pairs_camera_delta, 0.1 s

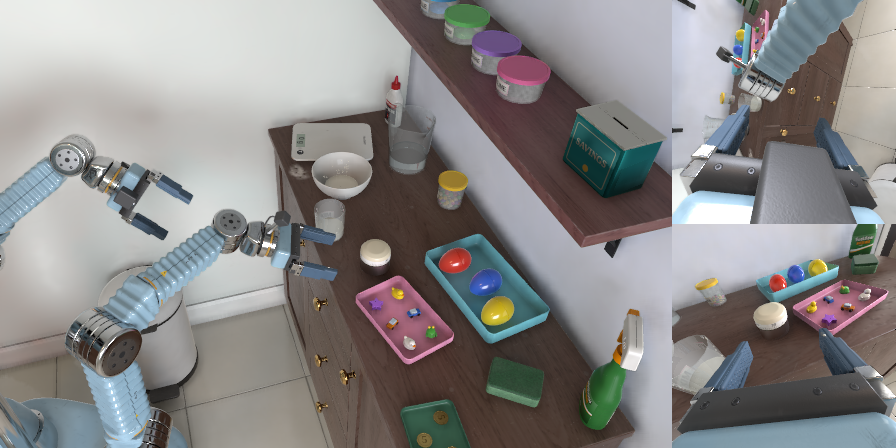R -14 68 1306, 93 24 27, 3 69 -73, 94. L -335 -18 1258, 80 52 28, -60 70 39, 94. Camera 1804, 1 -73 -69

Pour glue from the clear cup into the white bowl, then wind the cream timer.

R: position x=-42 y=-2 z=-22 | L: position x=+0 y=+0 z=+0
